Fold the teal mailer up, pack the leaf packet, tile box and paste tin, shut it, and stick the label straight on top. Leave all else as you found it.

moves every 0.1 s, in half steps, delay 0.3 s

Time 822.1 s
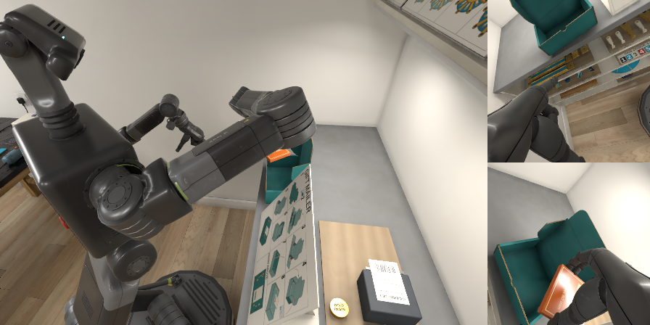C539 R520639439505599488590501544080t516495625i524590626m506590625r490543556l478542551e518563359 L438664469476597498403476492094t515517621i527356596m505460564r490462558l479462555e359648463

R549600494500538500500t499510502e497596525 Le504504501
R550588484500534500500e496580516
R535552485501520498500
R513520492501508498500
hold
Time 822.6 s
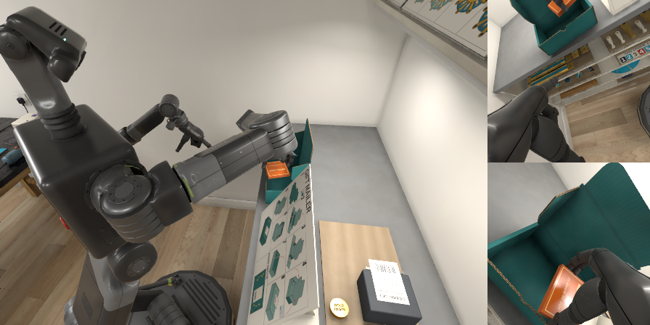C539 R527666443501599486599501512080t515494625i524590626m506589625r490543556l478542551e514583374 L438664469476597498403476492094t515517621i527356596m505460564r490462558l479462555e359649463

hold
hold
hold
hold
R501498496
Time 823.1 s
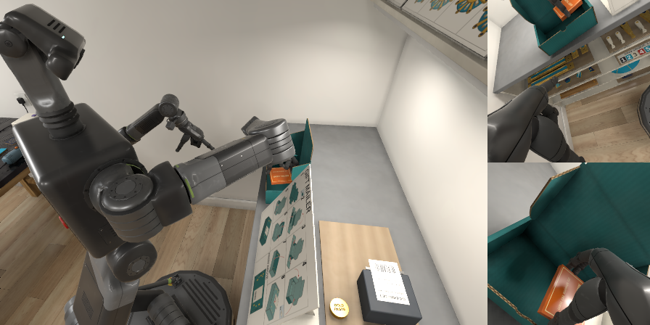C539 R530671442501599486600500506080t515494625i524590626m506589625r490543556l478542551e513589375 L438664469476597498403476492094t515517621i527356596m505460564r490462558l479462555e359648463

R502498494
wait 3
R505526498e501534498
R511554498e497556501
R510568495e493554502
R508558496
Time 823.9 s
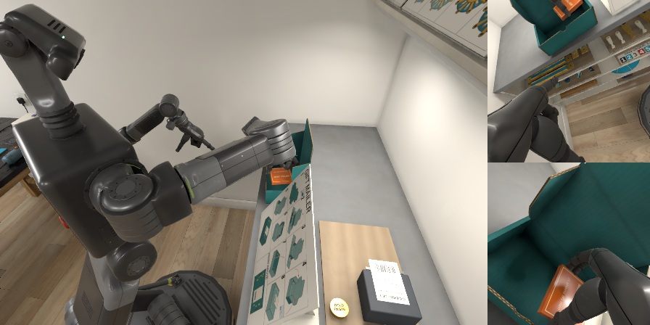C539 R531671441501599486600500506080t515494625i524590626m506589625r490543556l478542551e514589375 L438664469476597498403476492094t515517621i527356596m505460564r490462558l479462555e359648463

R503554497
R501550498
R499532497
R499518497
R501508498
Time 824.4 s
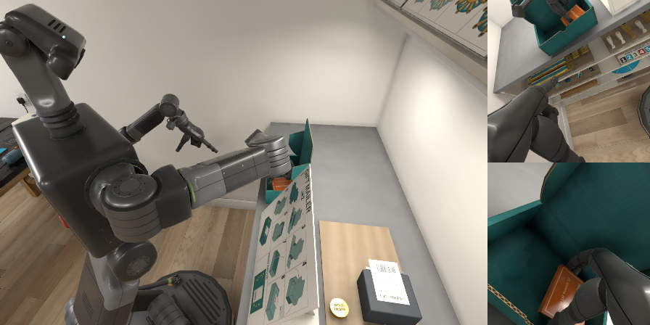C539 R533686441501599486600500506080t515494625i524590626m506589625r490543556l478542551e512601376 L438664469476597498403476492094t515517621i527356596m505460564r490462558l479462555e359648463

R501508498
hold
hold
hold
Rt500508501i500497500m499495500
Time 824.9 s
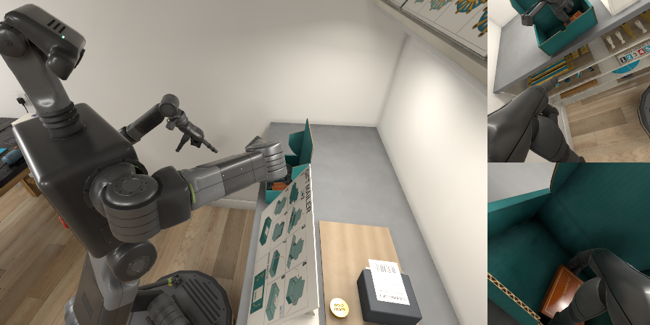C539 R533692441501599486600500506080t515494625i524590626m506589625r490543556l478542551e510605377 L438664469476597498403476492094t515517621i527356596m505460564r490462558l479462555e359648463

R499498497t500503501i500499500m500498500
Rt500499500i500501500m500501500
Rt500499500i500501500m500501500
Rt500499500i500502500m500502500
Rt500499500i500503500m500502500
Rt500498499i500507500m500507500r500499501l500499501
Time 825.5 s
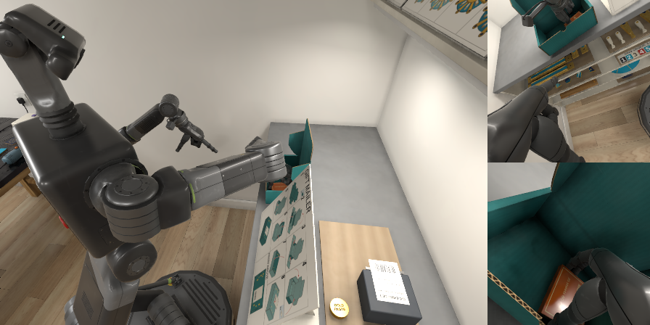C539 R533692441501599486600500506083t515493624i524590626m506590625r490543556l478542551e510605377 L438664469476597498403476492094t515517621i527356596m505460564r490462558l479462555e359648463

Rt500498499i500508500m500511500r500499502l500500503
Rt500497499r500498506l500499504
Ri500504500m500505500r500499504l501497504
Rt500499500i500503500r500497504l501498504
Rt500502501r500498503l501499504
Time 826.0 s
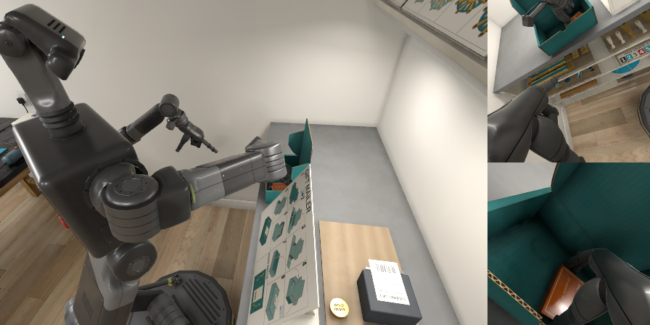C539 R533692441501599486600500506093t515491624i524599626m506598625r490542557l478541552e510605377 L438664469476597498403476492094t515517621i527356596m505460564r490462558l479462555e359648463

Rr500499503
hold
Rr500501501
Rr500501501
Rr500501501
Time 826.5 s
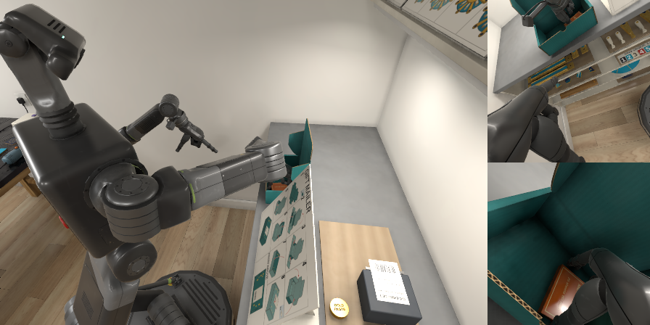C539 R533692441501599486600500506096t515490624i524601626m506603625r490539564l479539559e510605377 L438664469476597498403476492094t515517621i527356596m505460564r490462558l479462555e359648463

Rr500501501
R501478498t500503501m500499500r500500501
R499444497t500508502i500499500m500497500r500500499
R501416498t500502501i500502500m500499500r500500501e519444488
R499408496t500498499i500502499e519440490
R492412497r500500501e513442488
R479420499
R470416502501500509500
